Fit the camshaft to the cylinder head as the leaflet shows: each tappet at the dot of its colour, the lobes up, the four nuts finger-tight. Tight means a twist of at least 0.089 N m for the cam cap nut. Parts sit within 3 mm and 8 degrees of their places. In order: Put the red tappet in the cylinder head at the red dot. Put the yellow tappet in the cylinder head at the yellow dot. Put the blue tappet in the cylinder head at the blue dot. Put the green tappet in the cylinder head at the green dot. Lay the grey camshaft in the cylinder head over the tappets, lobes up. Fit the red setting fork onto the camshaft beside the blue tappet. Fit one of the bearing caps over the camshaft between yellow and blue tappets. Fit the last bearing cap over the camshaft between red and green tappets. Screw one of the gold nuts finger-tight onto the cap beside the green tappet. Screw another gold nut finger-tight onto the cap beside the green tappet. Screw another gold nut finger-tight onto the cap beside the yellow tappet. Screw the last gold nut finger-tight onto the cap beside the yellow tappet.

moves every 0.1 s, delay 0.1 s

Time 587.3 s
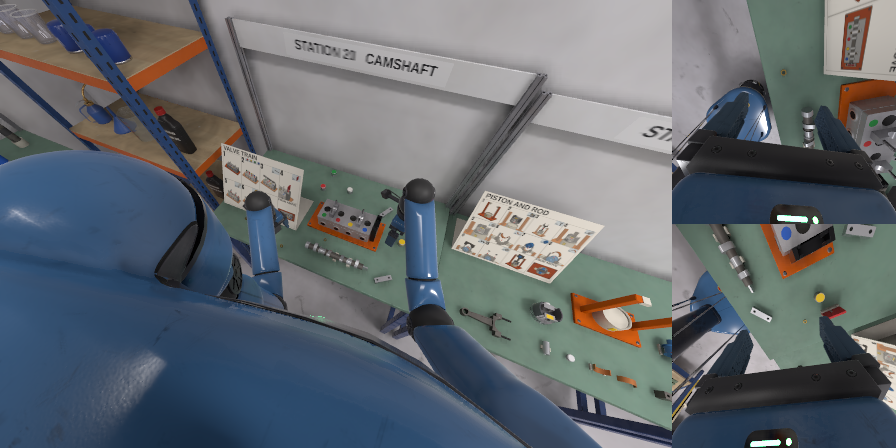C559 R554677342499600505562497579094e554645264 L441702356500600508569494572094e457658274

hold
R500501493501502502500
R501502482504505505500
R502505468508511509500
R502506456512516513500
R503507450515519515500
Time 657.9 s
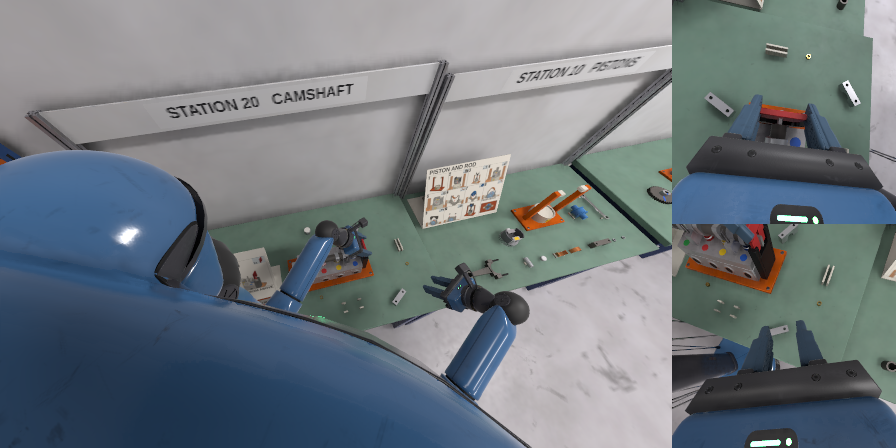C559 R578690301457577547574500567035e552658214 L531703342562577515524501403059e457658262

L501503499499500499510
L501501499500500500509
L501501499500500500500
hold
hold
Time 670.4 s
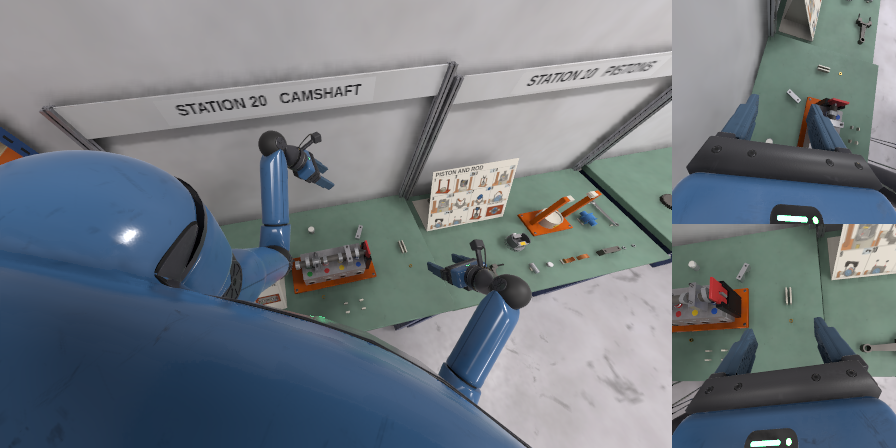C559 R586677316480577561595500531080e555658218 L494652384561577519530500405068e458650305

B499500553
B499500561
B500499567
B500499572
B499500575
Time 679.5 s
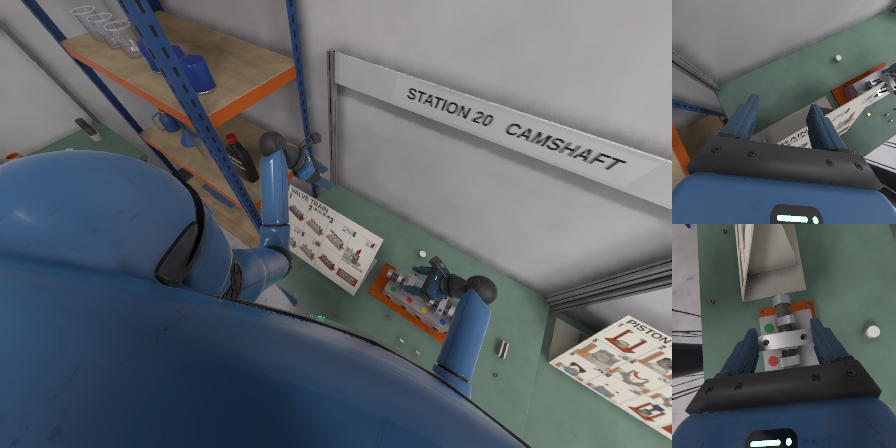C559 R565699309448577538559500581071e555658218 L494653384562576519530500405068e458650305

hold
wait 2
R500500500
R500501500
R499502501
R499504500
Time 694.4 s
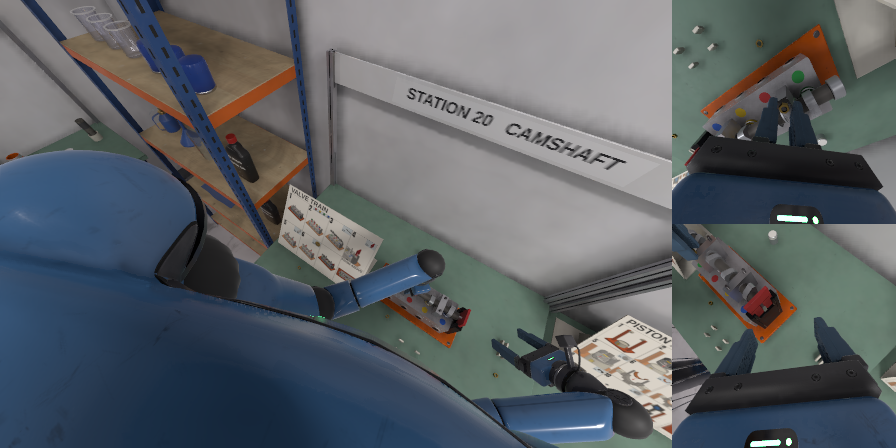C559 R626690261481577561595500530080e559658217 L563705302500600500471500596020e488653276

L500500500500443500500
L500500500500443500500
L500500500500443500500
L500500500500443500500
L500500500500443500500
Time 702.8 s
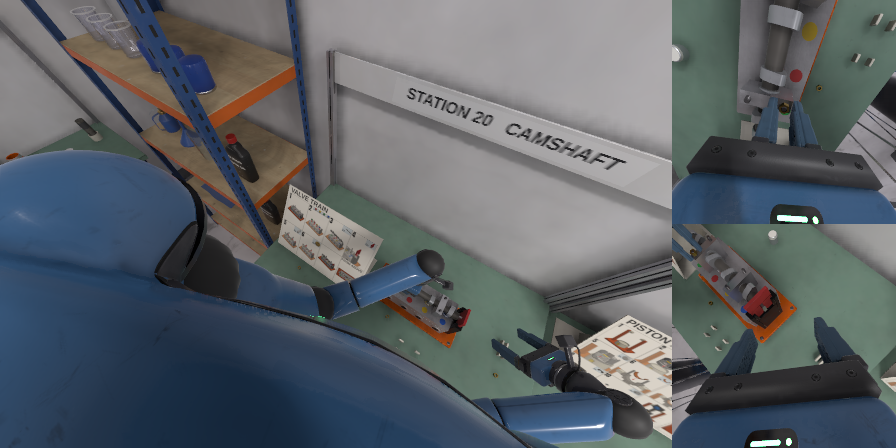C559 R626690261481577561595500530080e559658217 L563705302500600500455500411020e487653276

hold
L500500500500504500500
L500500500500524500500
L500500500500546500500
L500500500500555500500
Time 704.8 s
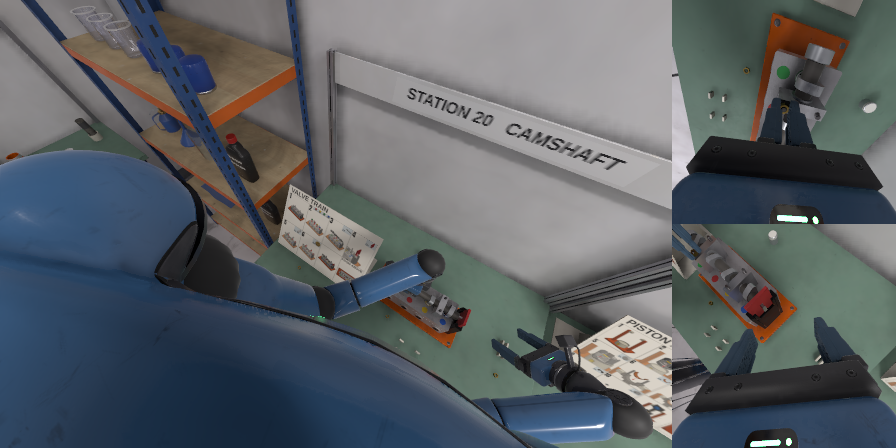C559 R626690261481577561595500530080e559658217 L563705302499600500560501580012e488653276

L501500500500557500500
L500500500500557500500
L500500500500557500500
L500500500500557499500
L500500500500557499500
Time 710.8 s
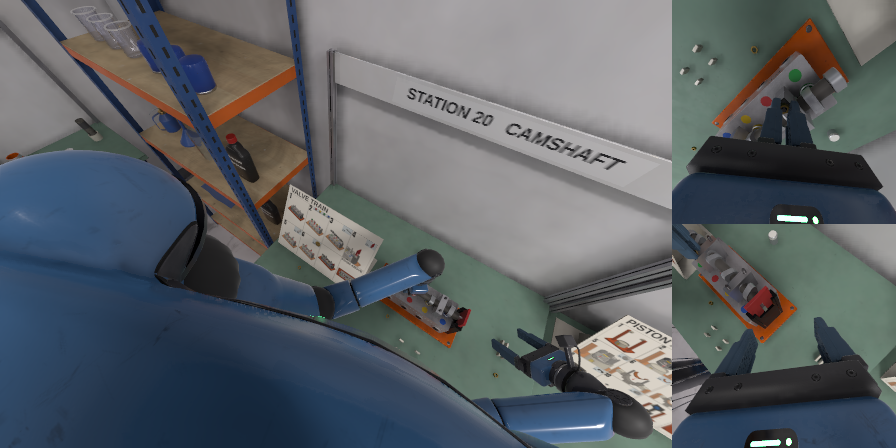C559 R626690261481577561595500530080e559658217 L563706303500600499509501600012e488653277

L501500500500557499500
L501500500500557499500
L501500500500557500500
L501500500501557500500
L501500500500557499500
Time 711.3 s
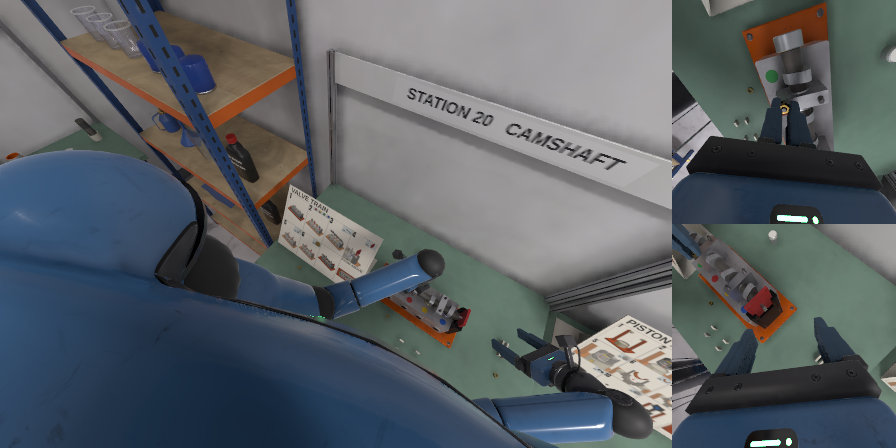C559 R626690261481577561595500530080e559658217 L563706302499600500593501538012e488653277

L501500500500557499500
L500500500500557500500
L500500500500557500500
L500500500500553500510
L500500500500532499508
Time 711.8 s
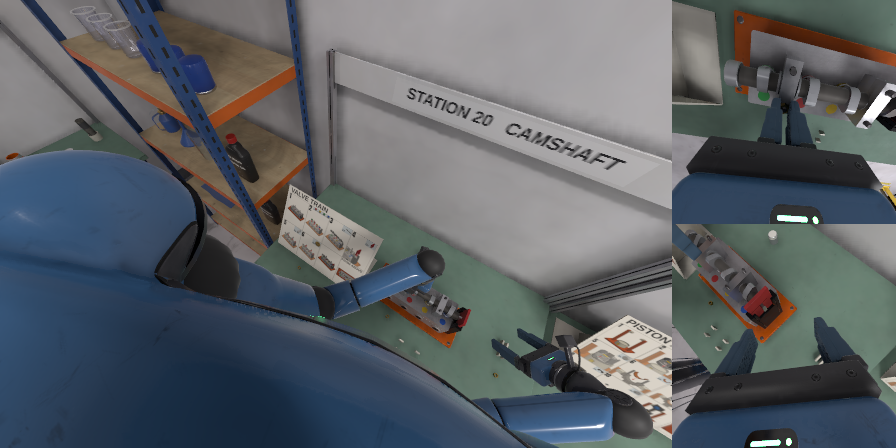C559 R626690261481577561595500530080e559658217 L563706303499600500577500436012e488653276

L500500500500511499500
L500500500500502500500
hold
hold
L500500500500496500500
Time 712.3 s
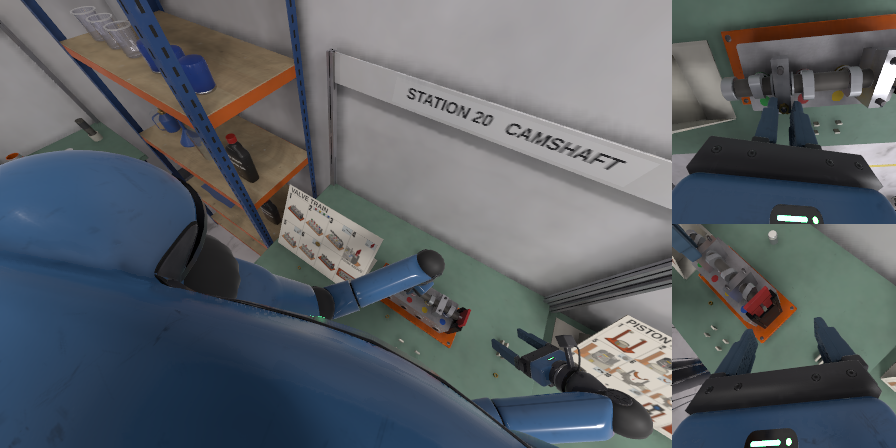C559 R626690261481577561595500530080e559658217 L563706302500600500563500422020e488653276

L500500500500475500500
L500500500500454500500
L500499500500445500500
L500499500500443500500
L500500500500443500500
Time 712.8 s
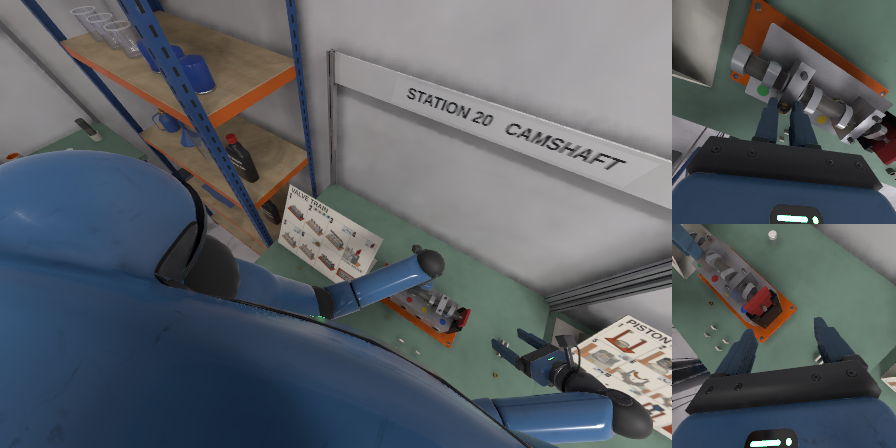C559 R626690261481577561595500530080e559658217 L563706303500600500598500480020e488653276

L500500500500443500500
L499500500500443500500
L499499500500443500500
L500499500500443500500
L500500500500443500500
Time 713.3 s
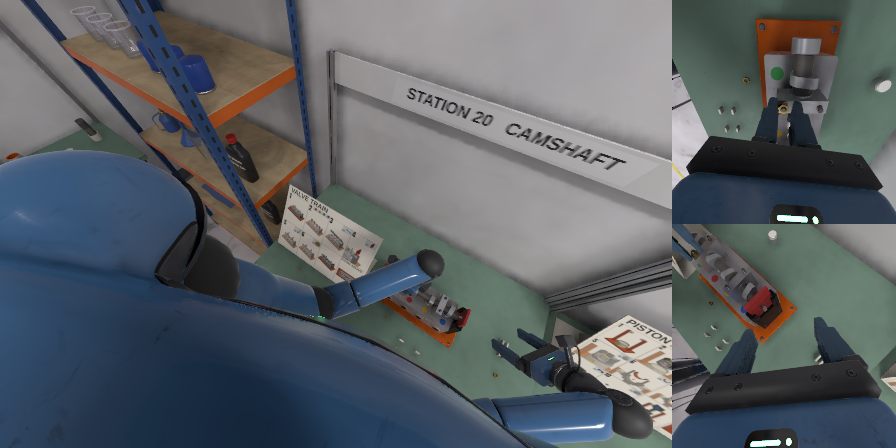C559 R626690261481577561595500530080e559658217 L563706303500600500563500578020e488653276

L500500499500443500500
L500500499500444500500
L500500500500443500500
L500500500499443500500
L500499500499443499500
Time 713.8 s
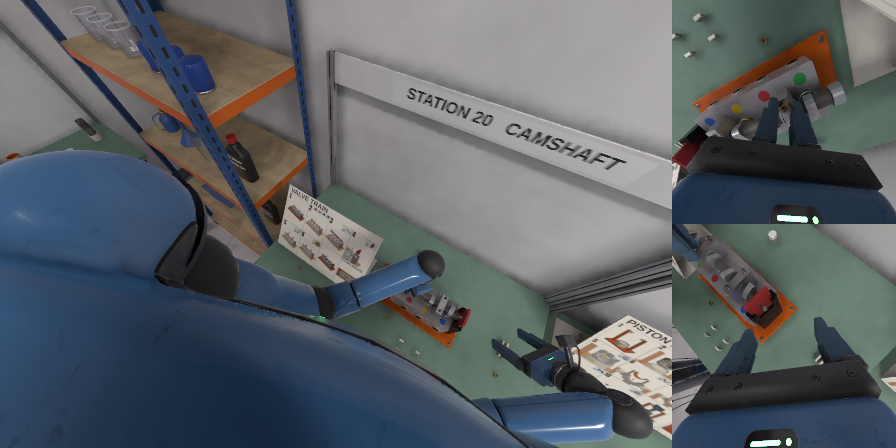C559 R626690261481577561595500530080e559658217 L563706302500600500460500592020e488653276

L500499500500443500500
L499500500500443500500
L500500500500443500500
L500500500500443500500
L500500500500444500500
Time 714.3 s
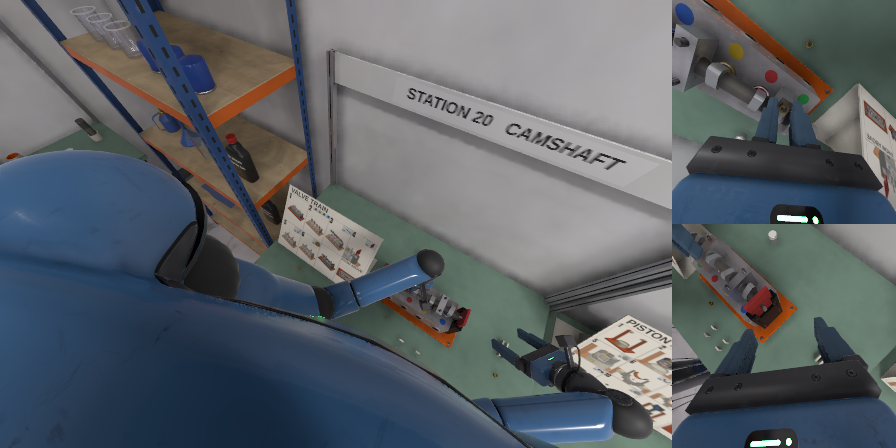C559 R626690261481577561595500530080e559658217 L563706303500600500400500507020e488653276

L500500500500443500500
L500500500500443500500
L500499500500443500500
L500499500500447500480
L500500500500467500500
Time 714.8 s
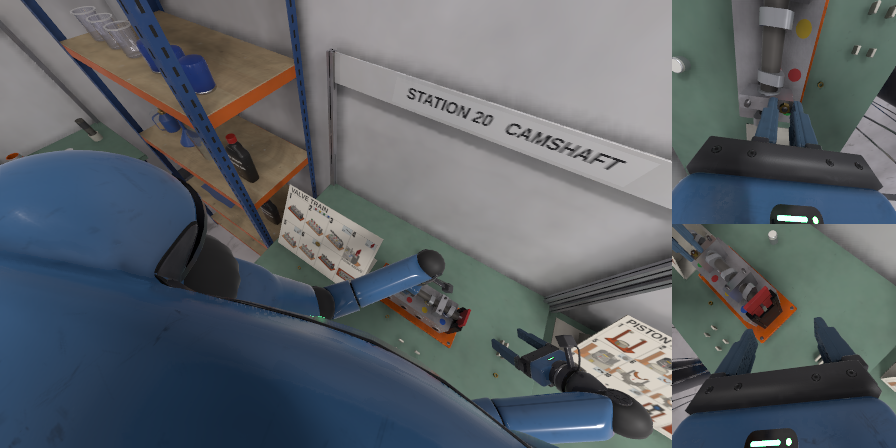C559 R626690261481577561595500530080e559658217 L563706303500600500447500415020e488653276

hold
hold
L500500501500500499500
hold
L500500501500504500500
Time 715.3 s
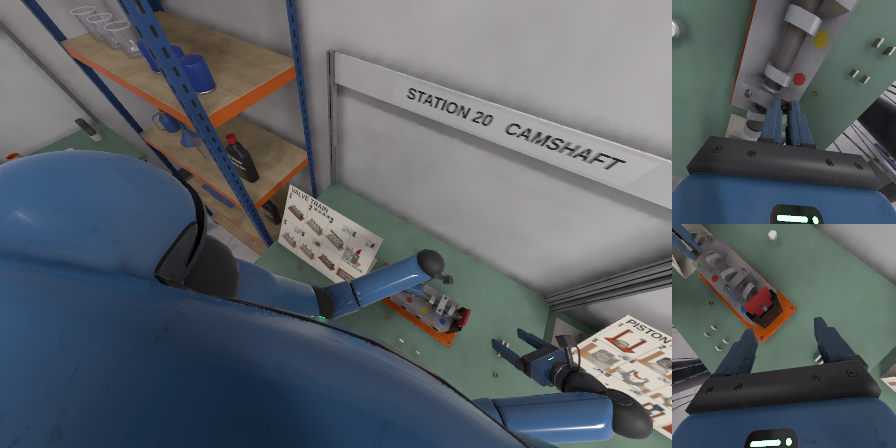C559 R626690261481577561595500530080e559658217 L563706303500600500465500406012e488653277

L500500501500523500500
L500500501501544500500
L500500501501553500500
L500500501500555500500
L500500501500555500500
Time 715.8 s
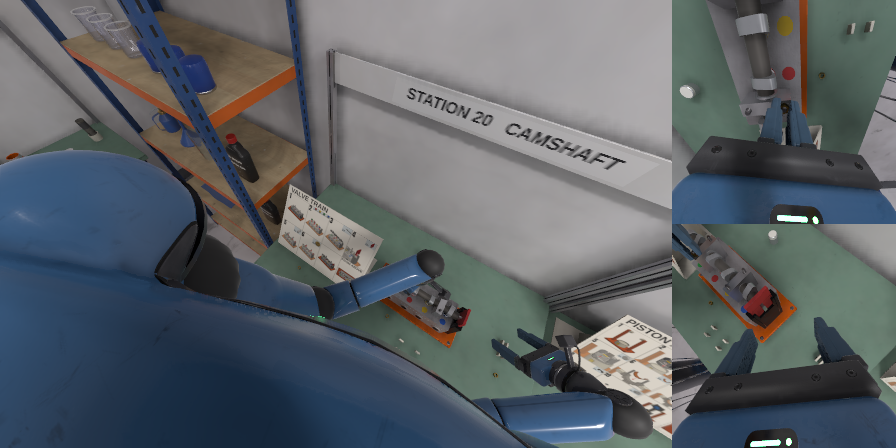C559 R626690261481577561595500530080e559658217 L563706302500600500415500447012e488653277

L500500501500555500500
L500500501500555500500
L500500501500555500500
L500500501501555500500
L501500501501555499500
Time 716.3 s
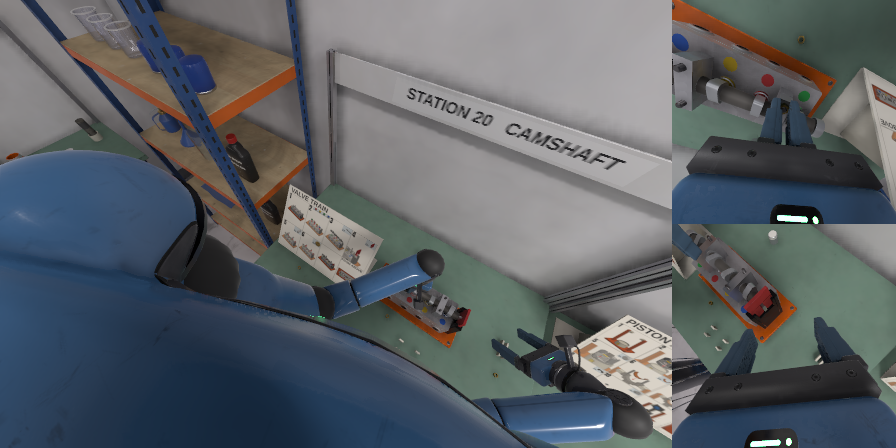C559 R626690261481577561595500530080e559658217 L563706302500600499412500547012e488653277

L501500501500555499500
L501500501500555500500
L501500501500554500500
L501500501500554500500
L501500501500555500500
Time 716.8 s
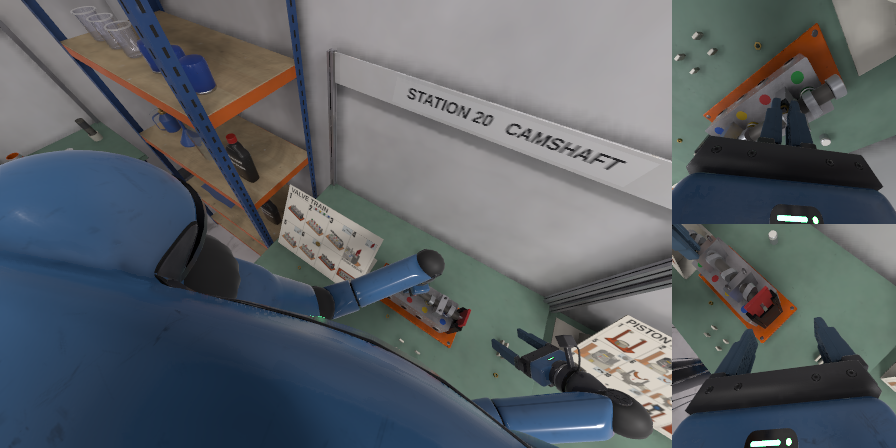C559 R626690261481577561595500530080e559658217 L563706303500600499496501600012e488653277

L501500500500555499500
L501500500500555499500
L501500500501554500500
L501500500501554500500
L501500500500553499500
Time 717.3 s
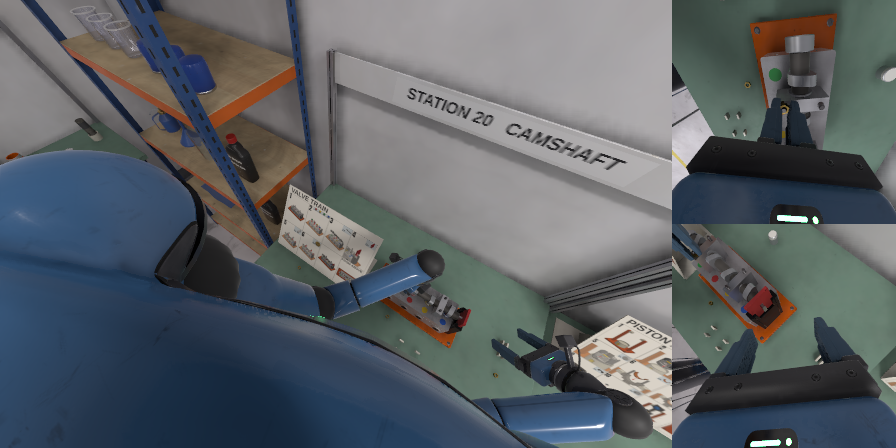C559 R626690261481577561595500530080e559658217 L563706302499600500584501554012e488653276

L501500500500544499500
L501500500500534500500
L500500500500530500500
L500500500500527499500
L500500500500518500500
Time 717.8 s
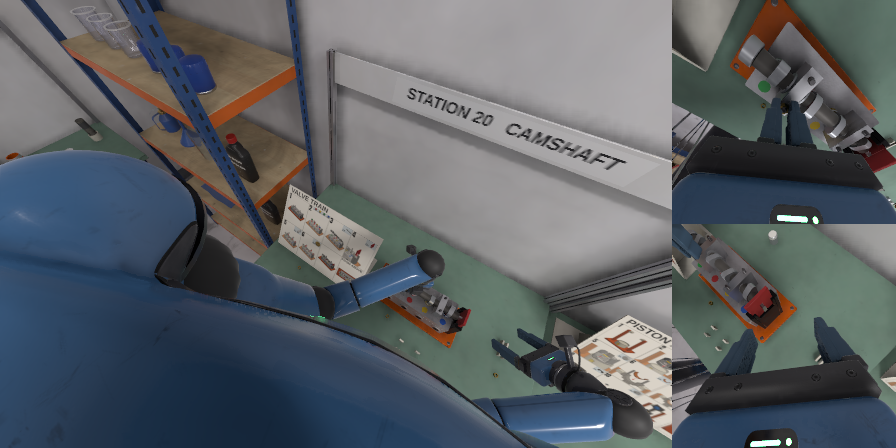C559 R626690261481577561595500530080e559658217 L563706303500600500599500485012e488653276

hold
hold
L500500500500501500510
L500500500500501500508
hold
hold
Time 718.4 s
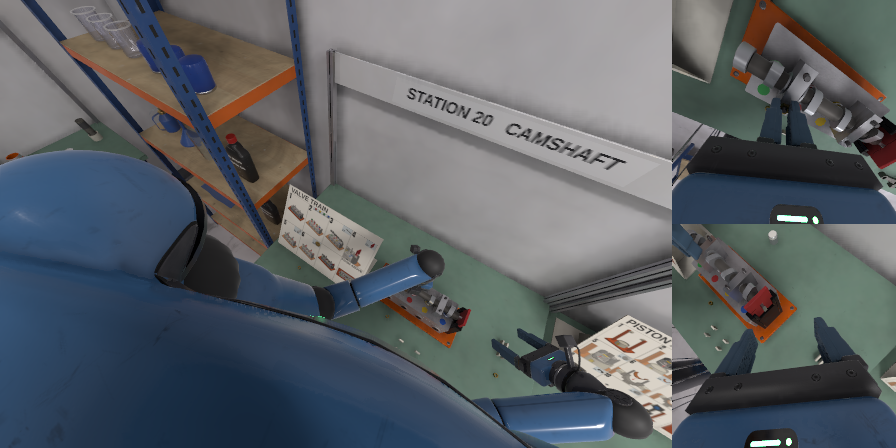C559 R626690261481577561595500530080e559658217 L563706303500600500597500475013e488653276

hold
hold
L500498499
L500492500500499499500
L499484500500495498500
L496473502501482493500
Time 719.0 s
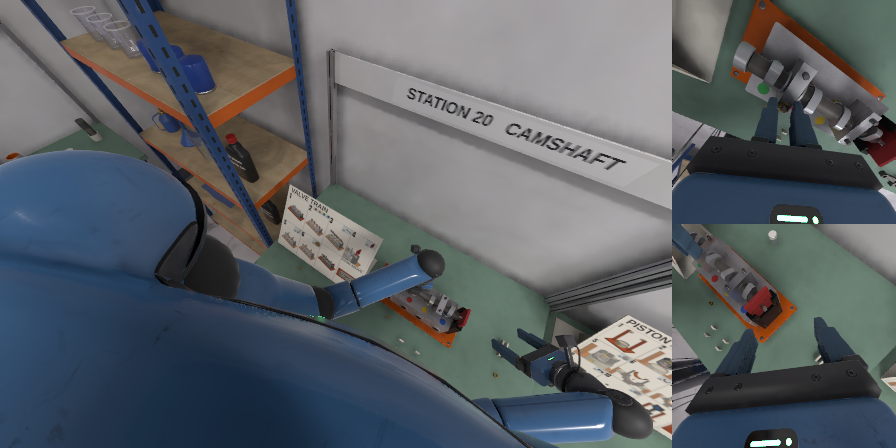C559 R626690261481577561595500530080e559658217 L563705303500600500597500475021e488653276

L492466505502469488500
L481470508502462485500
L471479511500459483500
L466491513498457481500
L465501514496456480500
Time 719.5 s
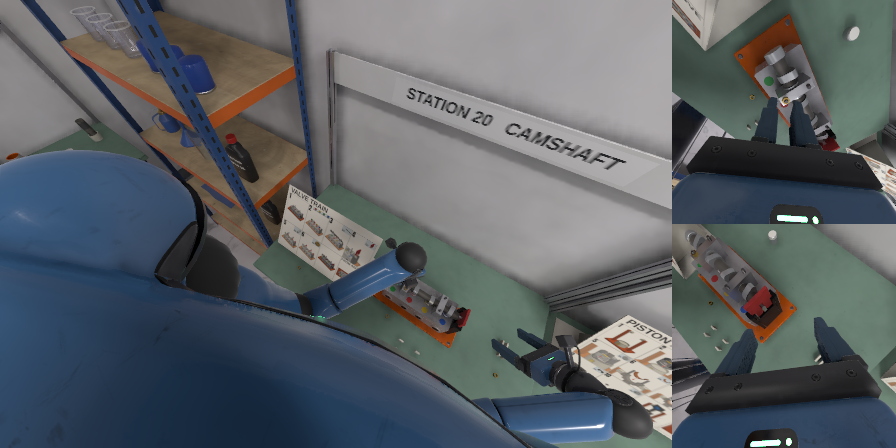C559 R626690261481577561595500530080e559658217 L555690306521597508593477530021e472657272

L465507514494455480500
L466510513493455480506
L466512513491455480500
L465514513489455480500
L465514513487456481500
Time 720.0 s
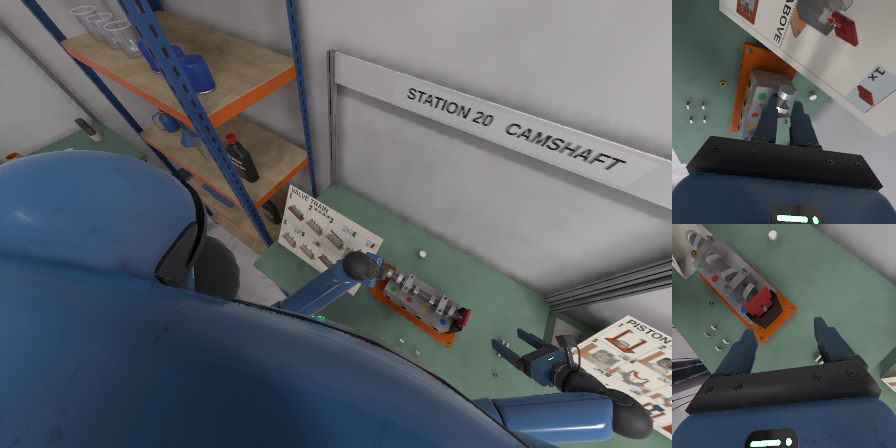C559 R626690261481577561595500530080e559658217 L536694314543587525525462589027e444657258

L465514513486455481500
L464514513485454482500
L463515512483455483500
L462516512482455484500
L462516512482454486500
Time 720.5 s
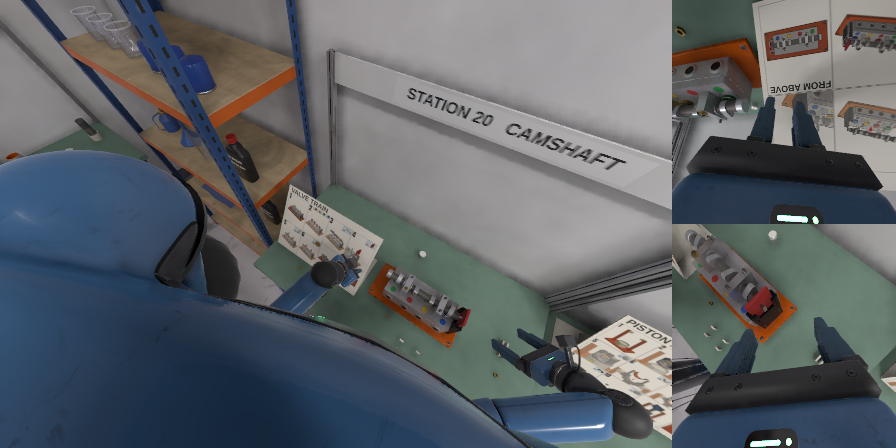C559 R626690261481577561595500530080e559658217 L517702321543581540438495578027e433651242

L462516511482454489500
L462516510481454490500
L461517510481454491500
L461517510481455493500
L462516509481456495500
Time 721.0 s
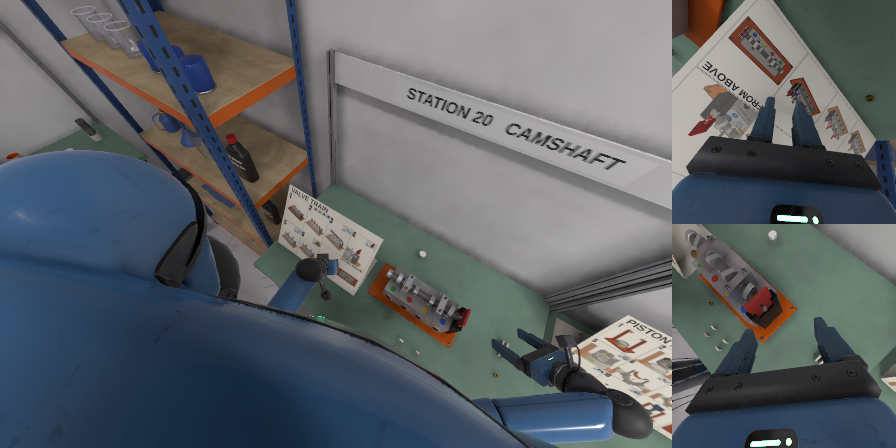C559 R626690261481577561595500530080e559658217 L495711327525588541404529497027e439651235

L462516508481455497500
L461517508481455498500
L460518509482456499500
L459520509482457499500
L461520508482459500500
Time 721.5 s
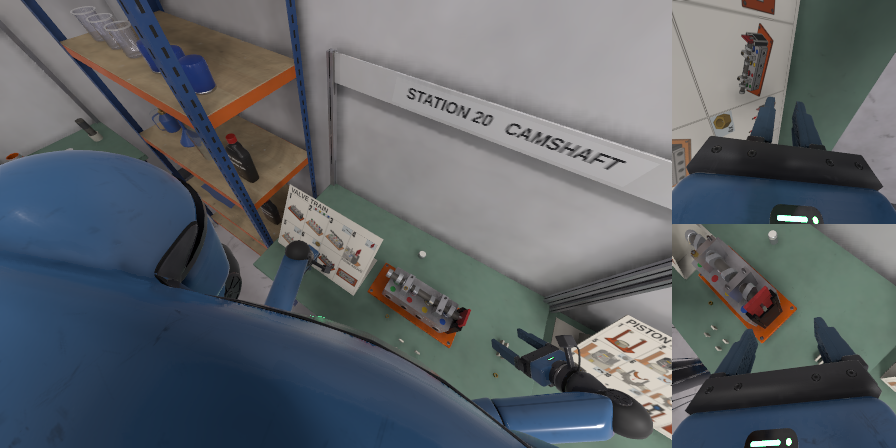C559 R626690261481577561595500530080e559658217 L474720332505598519445519419027e453655243

L471520505487470501500
L482518503493482501500
L492510502497492501500
L498502501
hold
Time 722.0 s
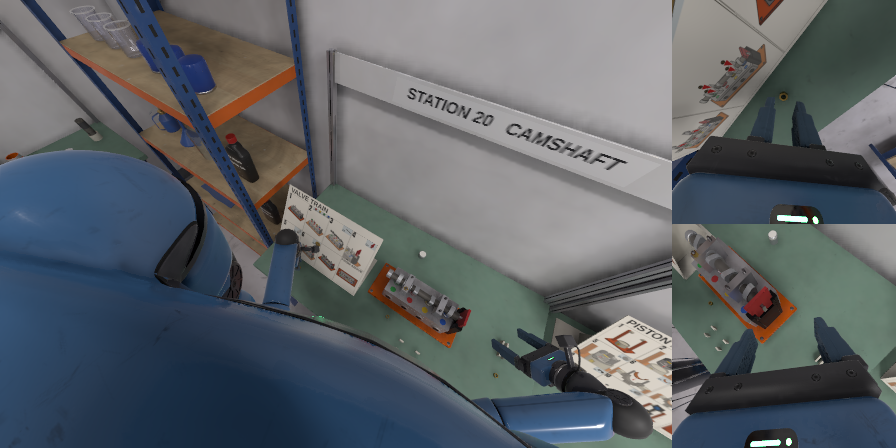C559 R626690261481577561595500530080e559658216 L460730334500600500490500400027e458657255

hold
hold
hold
L501510500499496500500
L502519499499492500500
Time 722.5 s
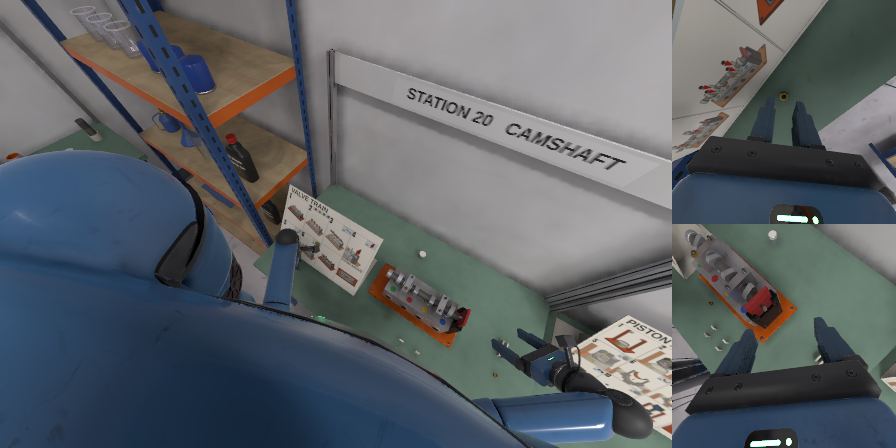C559 R626690261481577561595500530080e559658217 L460730334500600500491500400027e458658255

L502520499
L501516500501498500500
L500509501
L500502500
hold
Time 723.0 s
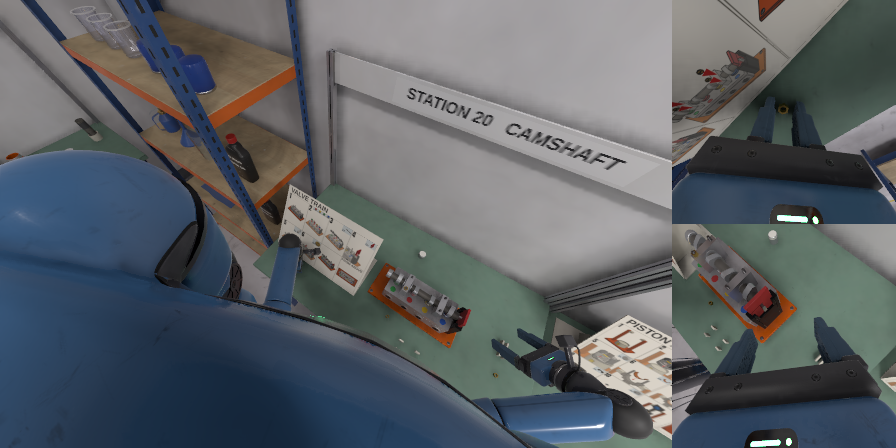C559 R626690261481577561595500530080e559658217 L461739334500600500498500400027e458658257

hold
L500500500500500500473
hold
hold
hold
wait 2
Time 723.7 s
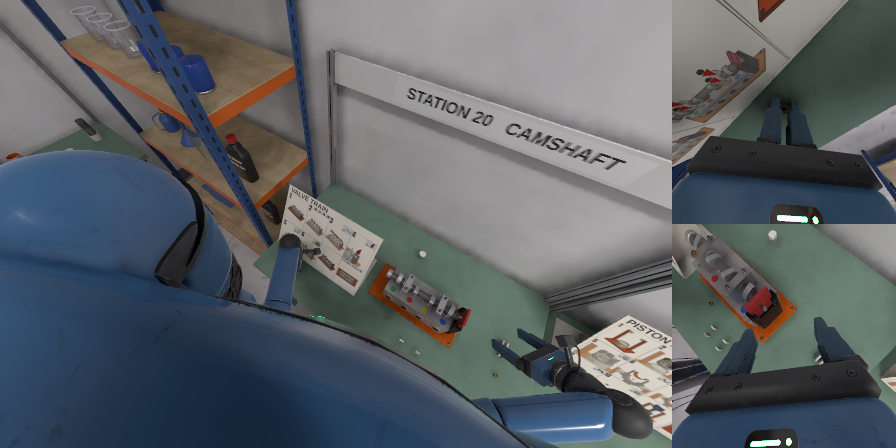C559 R626690261481577561595500530080e559658217 L461739334500600500498500400012e458658257

hold
hold
L500491500
L501479500501500499500
L502465501504500499500
L503453501507500500500
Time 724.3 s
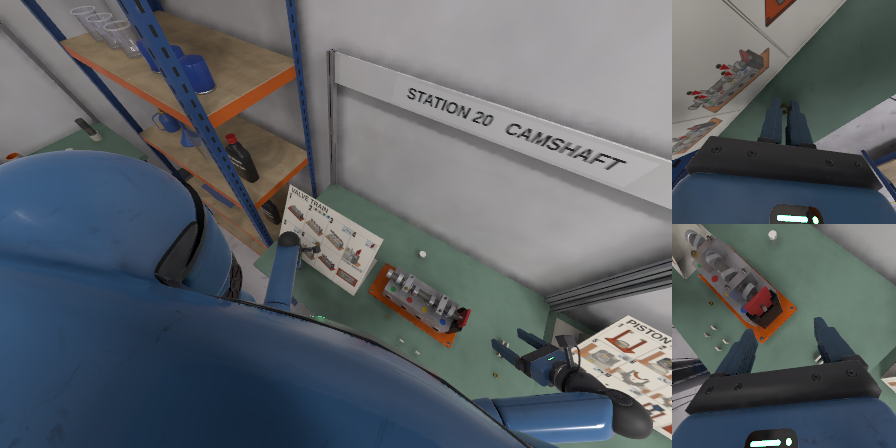C559 R626690261481577561595500530080e559658217 L461732334500600502498502400012e458658255

L507443501509499499500
L512438500510499498500
L520440498510500498500
L527445497509499497500
L535454496507499494500
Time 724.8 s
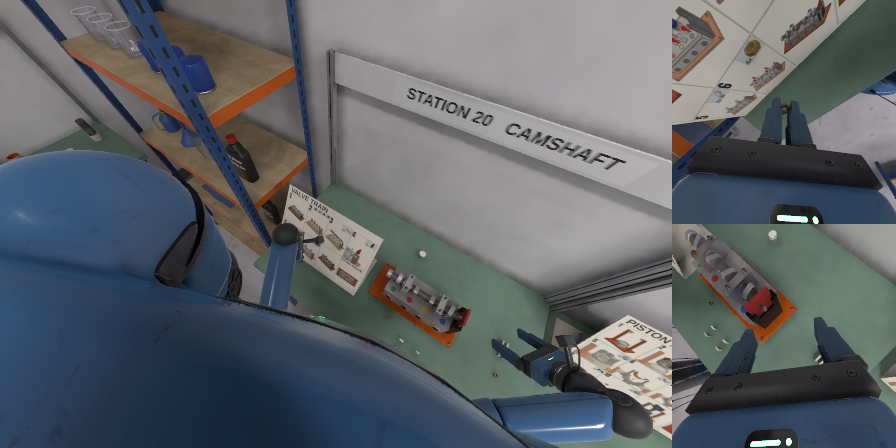C559 R626690261481577561595500530080e559658217 L468701334503598520499520402012e456656245

L543463494506500493500
L549476493504501492500
L555487491501501491500
L561494489499500491500
L566498487497500492500
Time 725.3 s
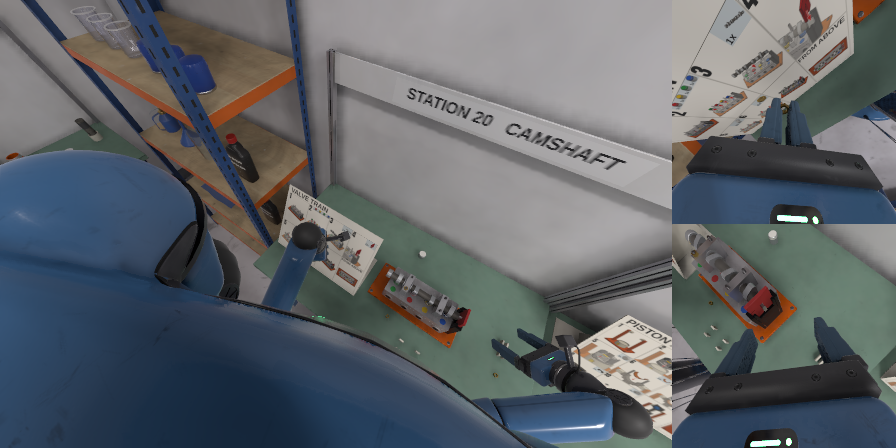C559 R626690261481577561595500530080e559658217 L494686330515595527503527404012e449656247

L568500486494500494500
L567501486492501497500
L566501486491501500500
L566500485491500502500
L565501485491499504500
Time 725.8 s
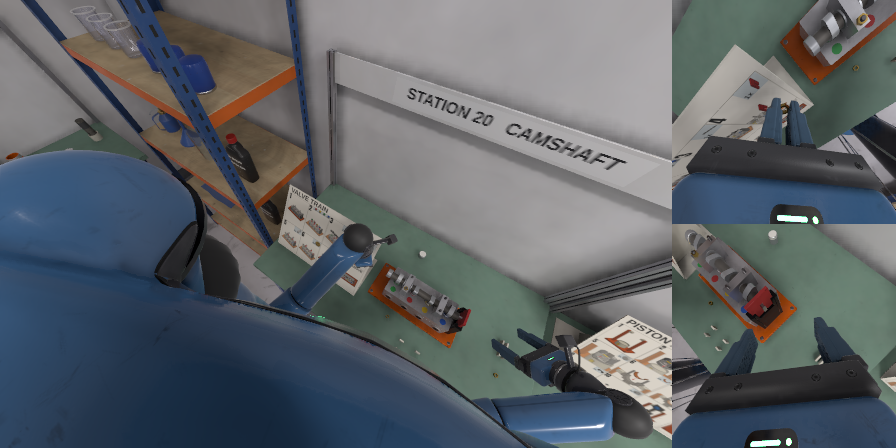C559 R626690261481577561595500530080e559658217 L530686322520597516504515401012e457658265

L564503485492499506500
L563507485493500508500
L559513486493500508500
L548523489494499507500
L534531492496499506500
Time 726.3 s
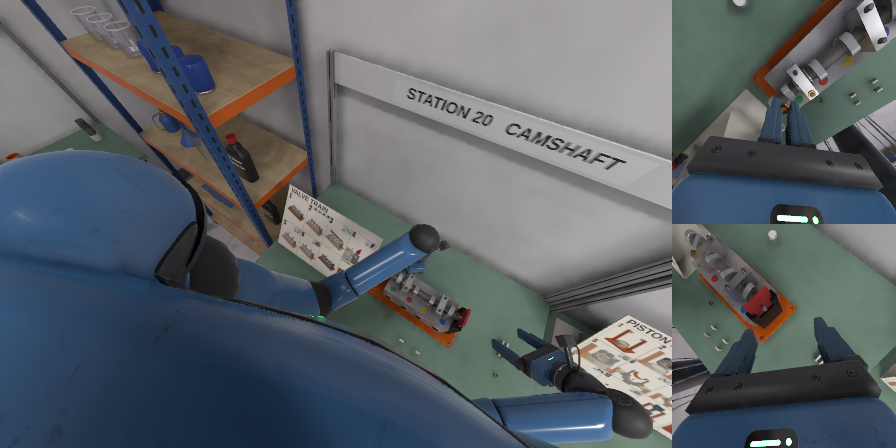C559 R626690261481577561595500530080e559658217 L563691315506600503504502400012e487653280

L519529495498500504500
L507521497
L501511499500500500500
hold
L500500500
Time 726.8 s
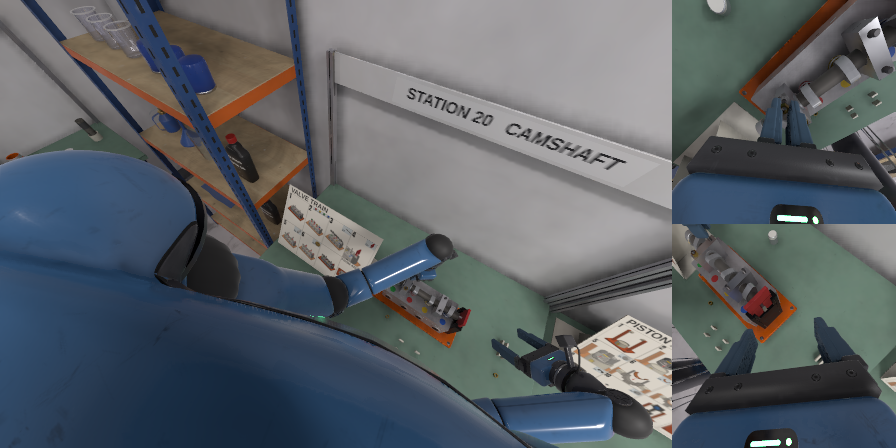C559 R626690261481577561595500530080e559658217 L570702313500600500504500400012e496648282

hold
hold
hold
L500500500
hold
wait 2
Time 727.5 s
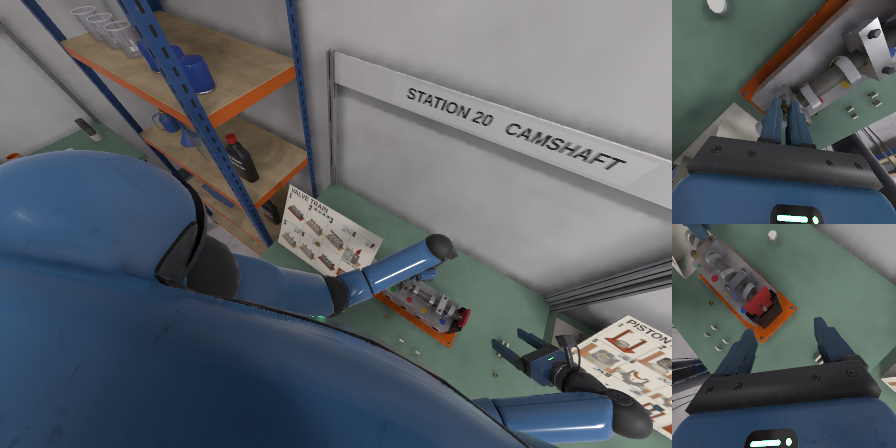C559 R626690261481577561595500530080e559658217 L570702313500600500504500400012e496648282

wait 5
L500500500
L501501500
L501503500
L501504500
L500504500
L500503500
